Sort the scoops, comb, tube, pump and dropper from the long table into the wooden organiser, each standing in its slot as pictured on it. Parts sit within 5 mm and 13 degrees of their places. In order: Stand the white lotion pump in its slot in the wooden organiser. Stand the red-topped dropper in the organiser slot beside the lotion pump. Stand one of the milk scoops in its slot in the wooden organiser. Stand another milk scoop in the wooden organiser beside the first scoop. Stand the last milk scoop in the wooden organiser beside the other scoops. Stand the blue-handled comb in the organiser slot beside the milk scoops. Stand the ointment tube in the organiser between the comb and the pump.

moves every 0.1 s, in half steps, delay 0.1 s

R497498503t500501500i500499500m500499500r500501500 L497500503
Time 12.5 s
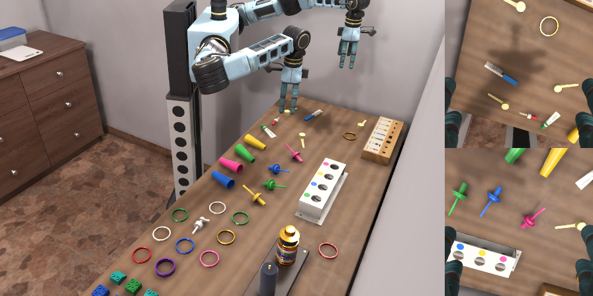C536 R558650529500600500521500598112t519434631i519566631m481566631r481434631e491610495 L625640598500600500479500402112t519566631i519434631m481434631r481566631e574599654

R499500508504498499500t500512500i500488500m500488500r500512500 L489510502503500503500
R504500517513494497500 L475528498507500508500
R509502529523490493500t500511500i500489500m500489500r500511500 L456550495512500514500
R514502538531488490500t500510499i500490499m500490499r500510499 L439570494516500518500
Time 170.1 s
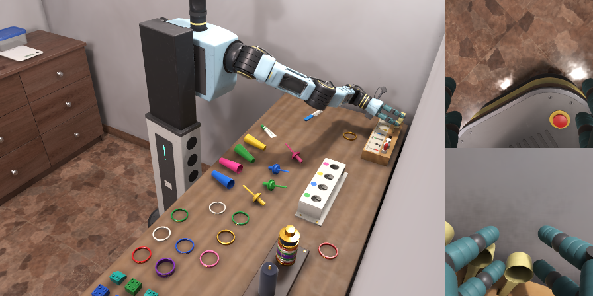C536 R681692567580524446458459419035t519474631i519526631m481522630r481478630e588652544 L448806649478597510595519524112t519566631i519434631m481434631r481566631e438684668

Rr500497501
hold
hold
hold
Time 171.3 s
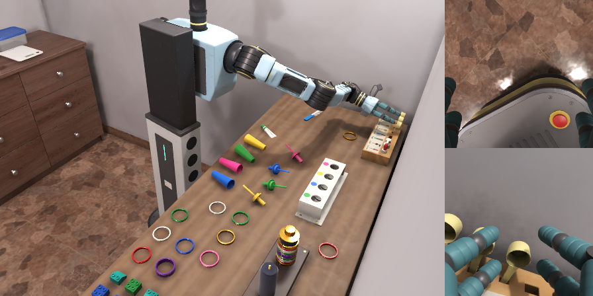C536 R677691570580525446459458419035t519474631i519526631m481525631r481474631e588652543 L448806649478597510595519524112t519566631i519434631m481434631r481566631e438684668

R460486537504488517500
R466490532503486519500
R474494525503488516500
R482496516502492511500
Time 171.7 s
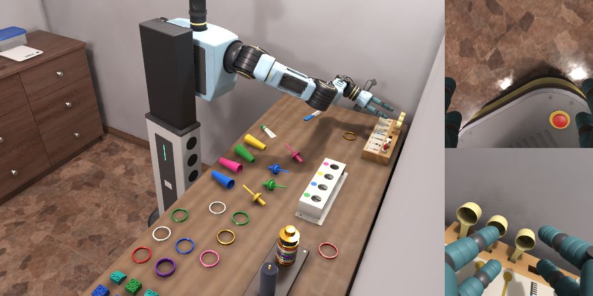C536 R671689575581532451467457416035t519474631i519526631m481525631r481474631e588650539 L448806649478597510595519524112t519566631i519434631m481434631r481566631e438684668

hold
hold
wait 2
Rt500498501i500502501m500502501r500498501
Rt500488503i500512503m500512503r500488503
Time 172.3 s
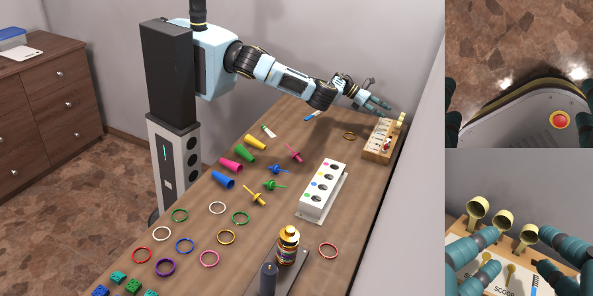C536 R669689577581537454472456415035t519474631i519526631m481525631r481474631e588649538 L448806649478597510595519524112t519566631i519434631m481434631r481566631e438684668

Rt500476503i500526503m500526503r500474503
Rt500467500i500534500m500533500r500466500
Rt500470497i500531498m500531498r500469498
Ri500520497r500480497
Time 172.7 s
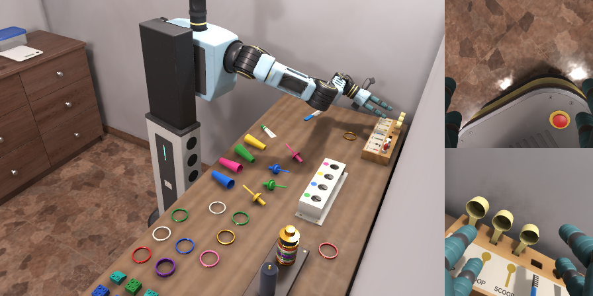C536 R669689577581537454472456415088t519447634i519551634m481551634r481449634e588649538 L448806649478597510595519524112t519566631i519434631m481434631r481566631e438684668

hold
hold
Ri500502499m500502499
R495498504500498503500t500512500i500489499m500489499r500511499
R488498510501494507500
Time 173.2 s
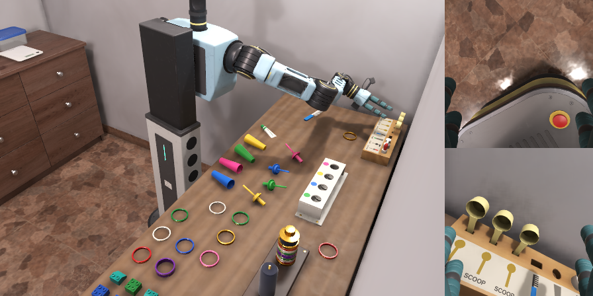C536 R669689577581537454472456415112t519434631i519565631m481565631r481435632e588649538 L448806649478597510595519524112t519566631i519434631m481434631r481566631e438684668

R480500520503488513500t500511499i500489499m500489499r500510499
R471500528506484519500t500510499i500489499m500489499r500510499
R465502533505482525500t500511498i500488498m500488498r500512499
R459504538507482526500t500512493i500487493m500487493r500512495
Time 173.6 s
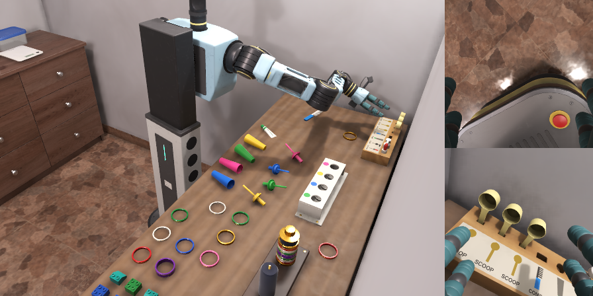C536 R666690581581544460481455413086t519450631i519551631m481551631r481448631e588648536 L448806649478597510595519524112t519566631i519434631m481434631r481566631e438684668

R454506539505480527500t500515486i500486487m500485487r500513488
R451508542506480529500t500516483i500483483m500483483r500517482
R451510542506480529500t500513486i500486485m500487485r500514484
R451510542506480529500t500509490i500490489m500490489r500511488
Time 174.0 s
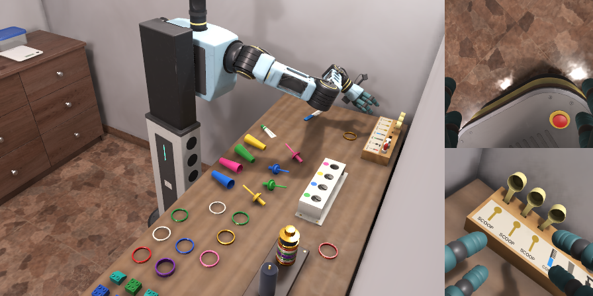C536 R659691587577557470498456410048t519469616i519533618m481532618r481466619e588647534 L448806649478597510595519524112t519566631i519434631m481434631r481566631e438684668

R449512542506478529500t500507495i500492494m500492494r500509493
R447514540506478529500t500502500i500497499m500497499r500503499
R446514541506478529500t500503499i500498498m500498498r500502498
R445514540506480529500t500501499i500500499m500500499e503494500
